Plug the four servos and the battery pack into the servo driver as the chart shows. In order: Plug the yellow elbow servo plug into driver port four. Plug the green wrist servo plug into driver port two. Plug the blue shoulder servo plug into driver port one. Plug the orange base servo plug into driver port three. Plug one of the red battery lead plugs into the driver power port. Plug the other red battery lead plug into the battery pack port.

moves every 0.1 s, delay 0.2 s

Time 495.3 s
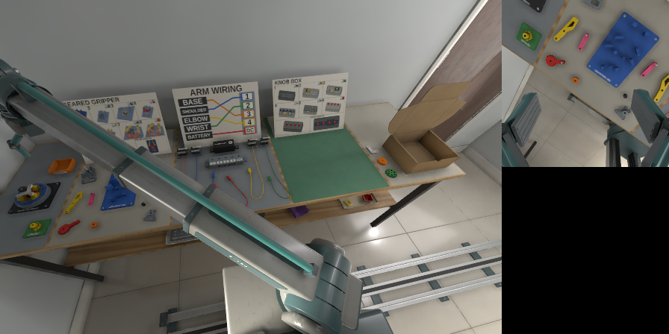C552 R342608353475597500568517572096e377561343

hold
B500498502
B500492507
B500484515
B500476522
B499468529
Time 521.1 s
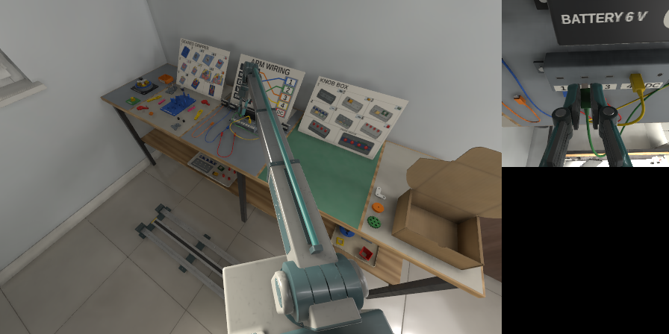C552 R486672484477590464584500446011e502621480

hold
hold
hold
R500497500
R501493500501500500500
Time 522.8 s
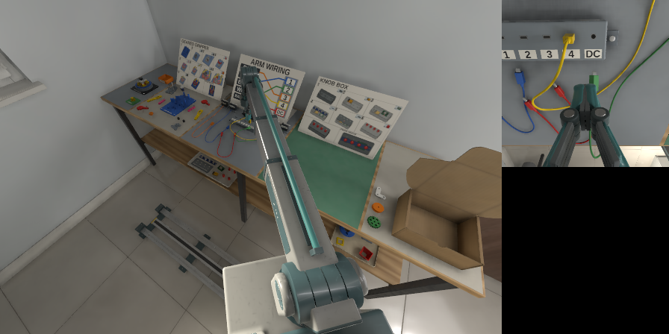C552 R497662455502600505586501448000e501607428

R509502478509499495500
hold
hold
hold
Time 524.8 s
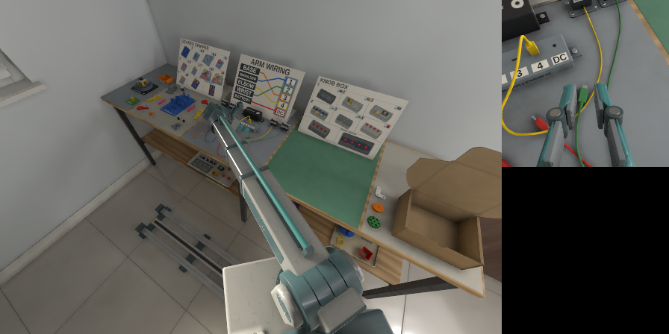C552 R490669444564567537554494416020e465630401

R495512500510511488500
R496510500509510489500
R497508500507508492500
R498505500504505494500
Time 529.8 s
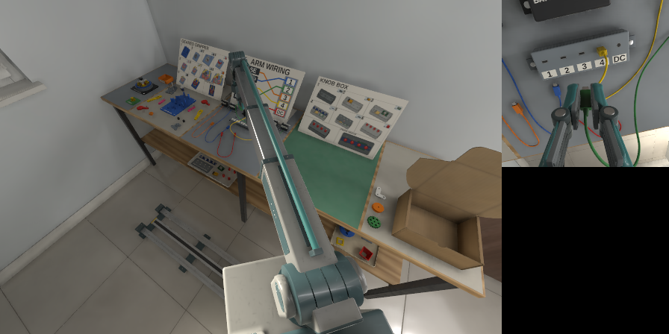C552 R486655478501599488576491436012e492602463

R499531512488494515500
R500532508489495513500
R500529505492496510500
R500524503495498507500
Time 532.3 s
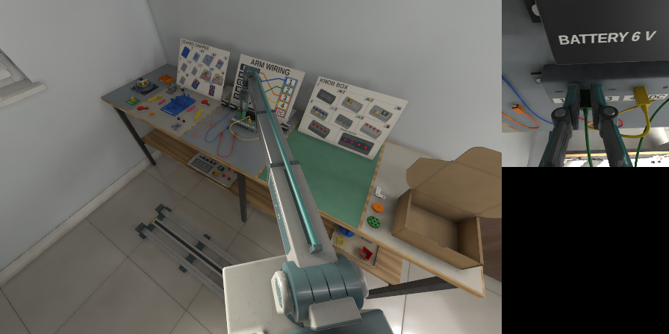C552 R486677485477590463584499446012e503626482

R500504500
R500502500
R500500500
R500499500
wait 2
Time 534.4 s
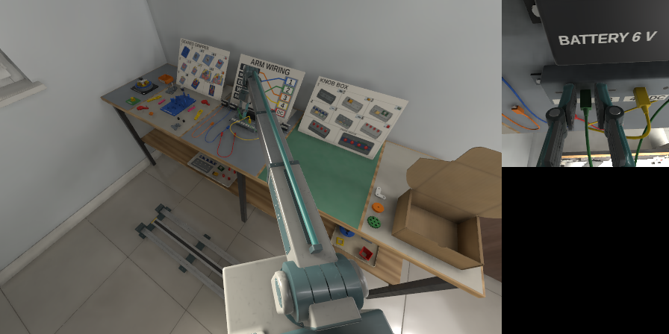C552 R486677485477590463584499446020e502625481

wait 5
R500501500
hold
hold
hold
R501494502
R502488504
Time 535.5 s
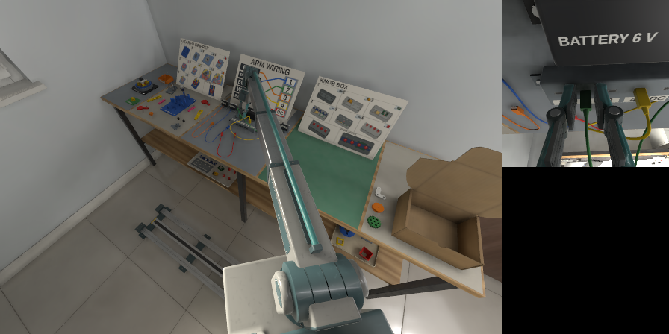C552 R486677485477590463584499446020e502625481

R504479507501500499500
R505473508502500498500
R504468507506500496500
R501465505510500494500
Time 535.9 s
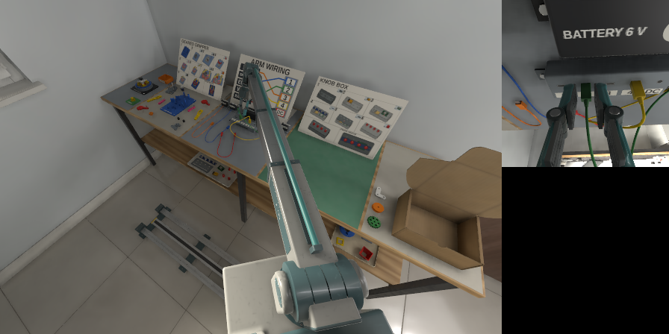C552 R487671487478591464584499446020e503619482

R495468500514500491500
R489474497517500489500
R484484495518501487500
R480491495519501487500
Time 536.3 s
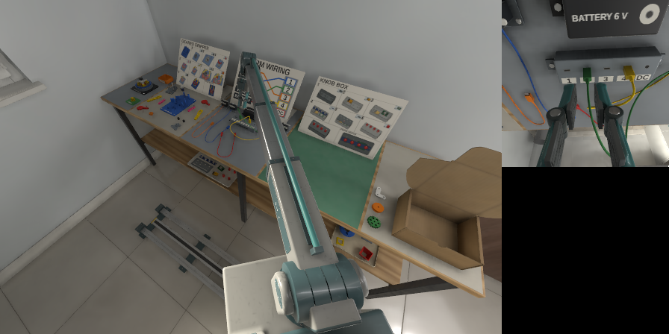C552 R486659488488597479584499446020e497606475

R476496495519501487500
R475498494519500487500
R475500493519500487500
R477501490519500487500
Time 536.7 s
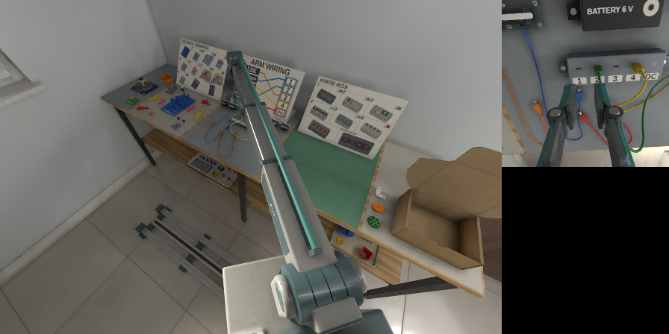C552 R478657486504600503583498444020e482602460

R481503486519501488500
R484504482520501488500
R487506478520500487500
R489506476519500487500
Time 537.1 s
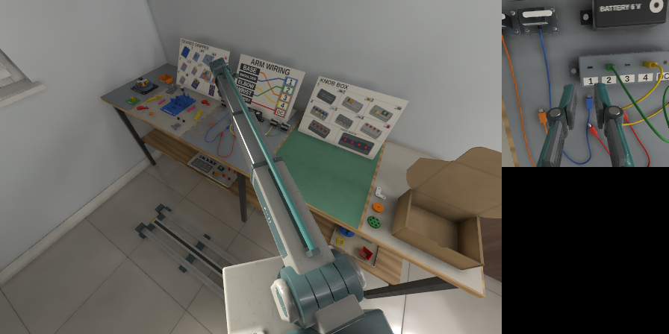C552 R470658481520594526582498443020e468606443

R489507476519500487500
R490508476519501488500
R490512478519501487500
R491515481519501487500
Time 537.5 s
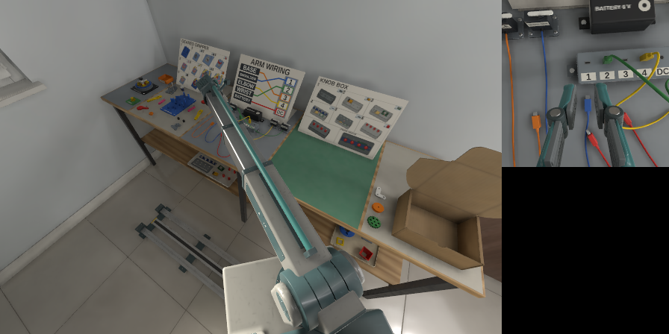C552 R466660473535581547582499443020e457615423

R491521486519500487500
R492524489519500488500
R493525491518500488500
R493523492516501489500
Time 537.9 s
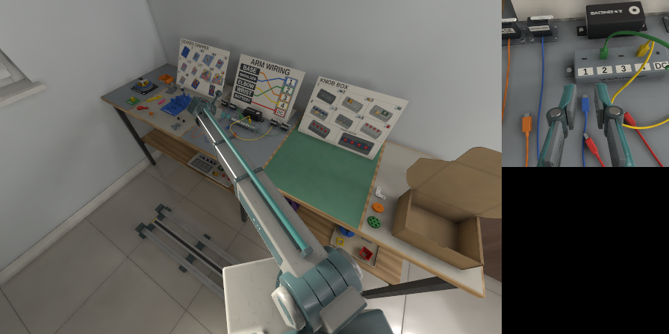C552 R463667467547561564581499442020e449631409

R495518494512500492500
R496512496508500495500
R499506498
hold
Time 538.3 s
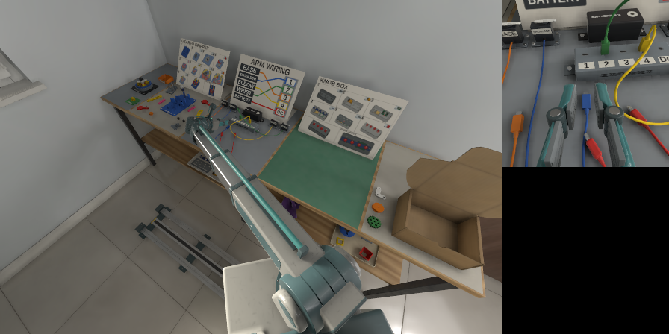C552 R461674464553544573581500442020e445646402

hold
hold
R501503502
R503508504
R505515507500500499500
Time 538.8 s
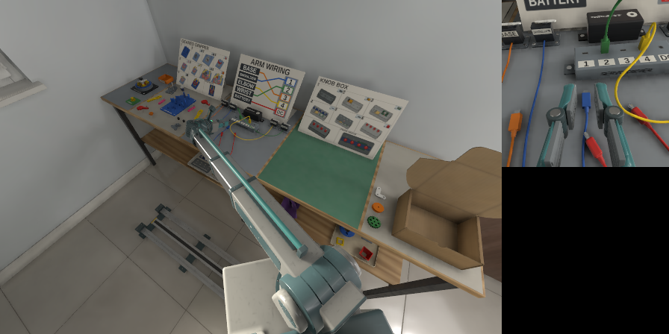C552 R461675464553543573581500441020e444647402

R506520509500499499500
R506521508
R505519506
R502513503
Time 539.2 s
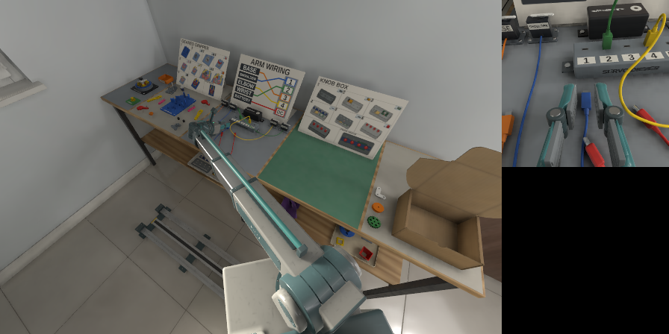C552 R463681467553542574581499442020e446653404

R501509502
R500505501
hold
hold
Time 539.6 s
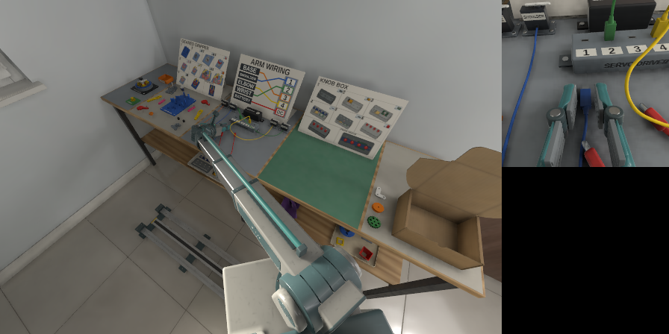C552 R464685468553542574582499442020e447656405

R500500500500500500480
hold
hold
hold
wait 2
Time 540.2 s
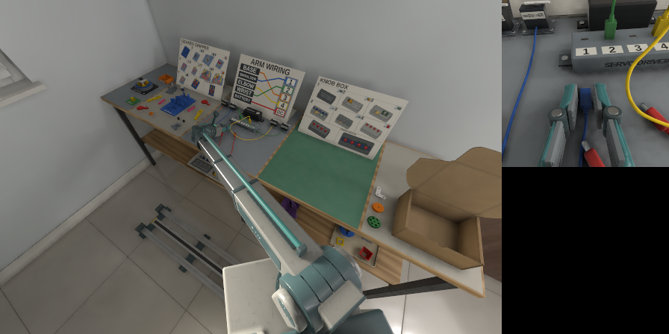C552 R464685468553542574582499442013e447656405

hold
hold
hold
hold
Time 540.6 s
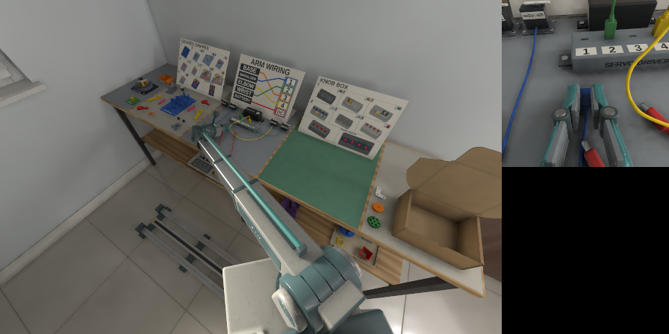C552 R464685468553542574582499442012e447656405

R499497499498500501500
R499494499496500503500
R499488498492500506500
R499484498488500508500
R499479499485499510500
R500479500482499512500
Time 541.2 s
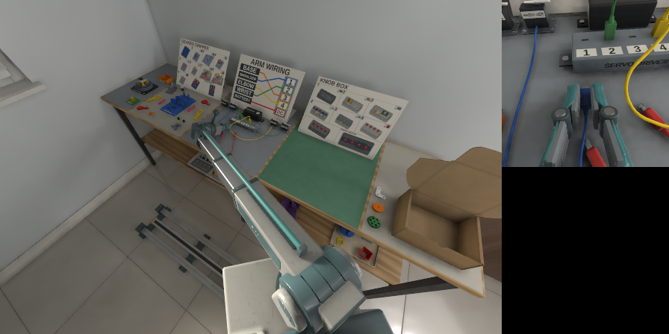C552 R463683468551549571582500442012e448648407

R502479502481499512500
R503481505481499513500
R505484507482500513500
R507487509482500513500
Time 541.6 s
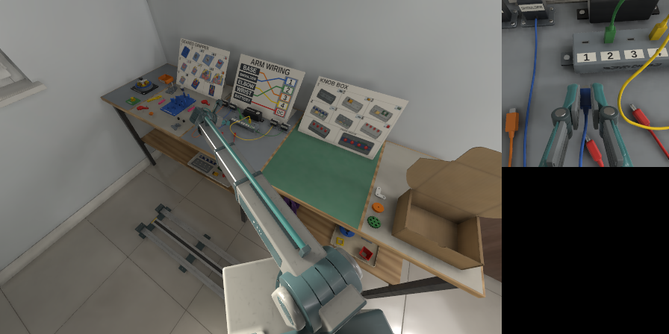C552 R463675468541570558582499443012e453631414

R508489511481499512500
R508490513481499512500
R509492514481499512500
R510493514481500513500
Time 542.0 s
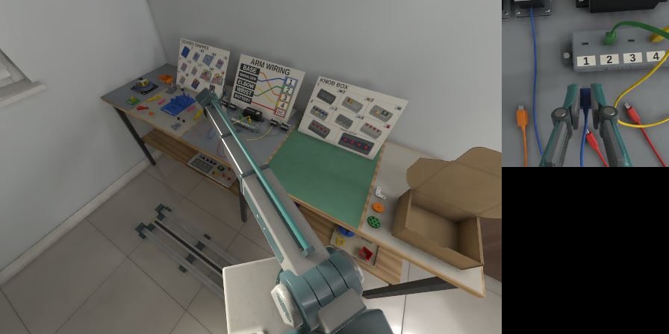C552 R466670471528587540583499444012e461619428

R511494514481500513500
R511494514482500512500
R510495514482499512500
R510497515481499512500
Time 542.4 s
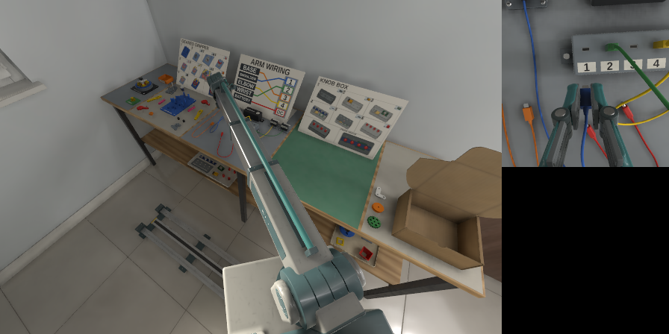C552 R469668476513598518583499445012e472613445

R511499515481499513500
R510501515481500513500
R511502515481500513500
R510503515482500512500
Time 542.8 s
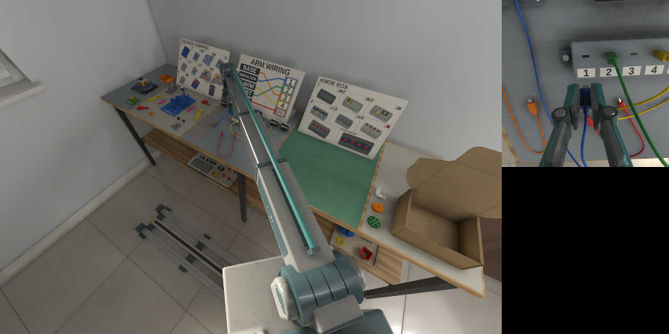C552 R473667482498600495584499446012e483611463

R510505514483499511500
R508508511485499510500
R506511508488500508500
R504513505492500505500
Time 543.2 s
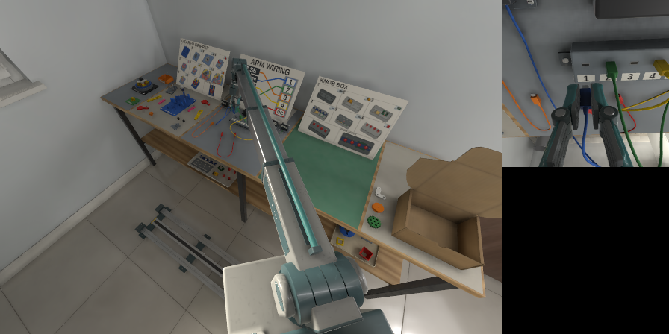C552 R477668487483595473584500446012e493616479

R502511502
R500508501
hold
R500502500
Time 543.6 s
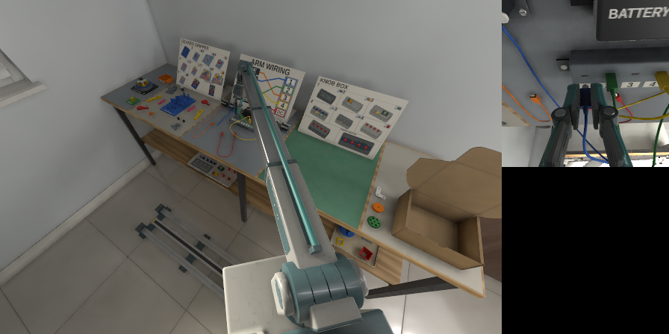C552 R478672489477590464585500447012e496621484

hold
hold
hold
R500502501
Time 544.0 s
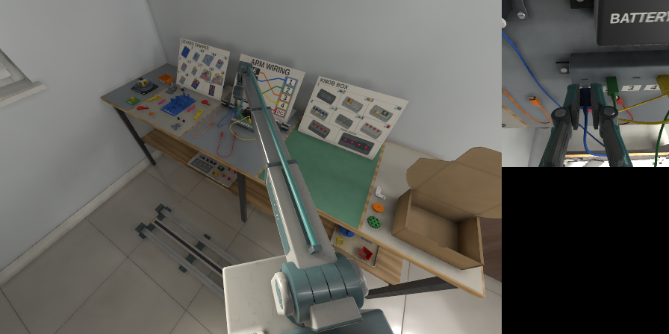C552 R478673489477591464585500447012e496621484

R500503501499500501500
R500505501
R501505500
R500505500
R500505500
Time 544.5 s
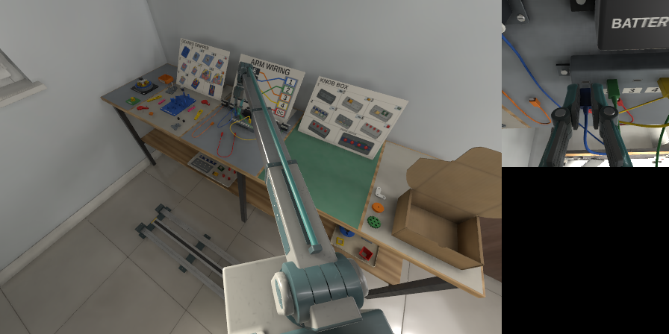C552 R478674489477590463585500447012e496623485

R500506500
R500506500
R500507500
R500509500
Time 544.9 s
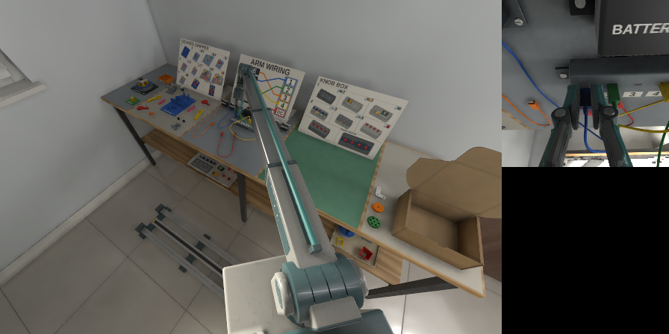C552 R478676489476590463585500447012e496624485

R500510500
R500510500
R499510500
hold
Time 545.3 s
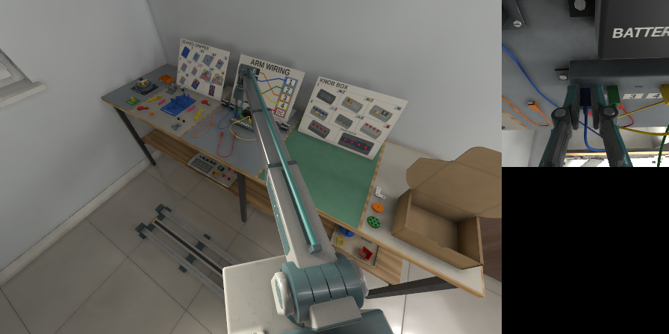C552 R478677489476590463585500447012e496626486

R500505500
R500503500
R500501500
R500499500
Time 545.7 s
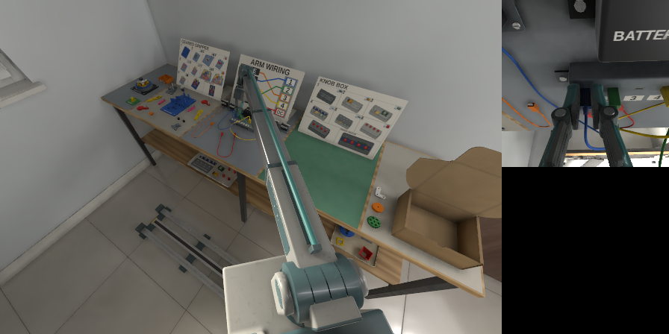C552 R478677489476590463585500447012e496626486

hold
hold
hold
hold
R500498500
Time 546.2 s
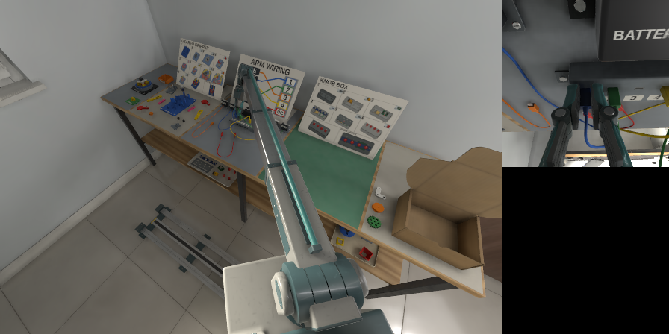C552 R479677489477590463585500447012e496625485

hold
hold
R500498500500500500510
R500498500500500500508
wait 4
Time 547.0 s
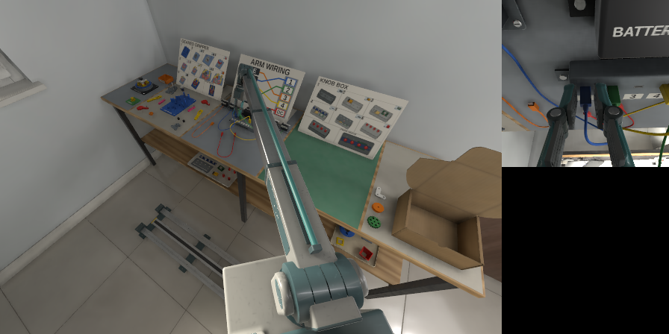C552 R478676489477590464585500447020e496625485

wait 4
R500501500
hold
hold
hold
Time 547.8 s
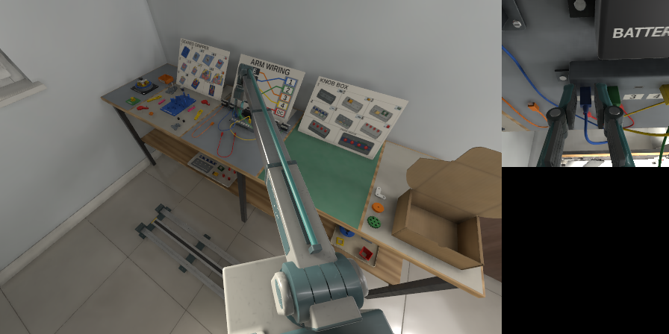C552 R478677489477590463585500447020e496625485

R501496502
R502492504
R503483507501500500500
R502476508503500499500
R497473508507500496500
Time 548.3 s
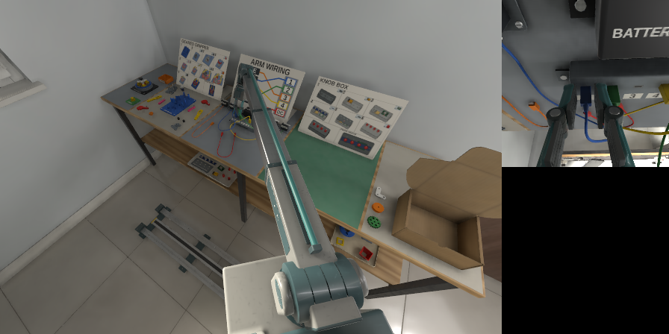C552 R479675490477590464585500447020e497622486

R490475507510500493500
R482482505514499491500
R477490504517499490500
R474495503520499489500
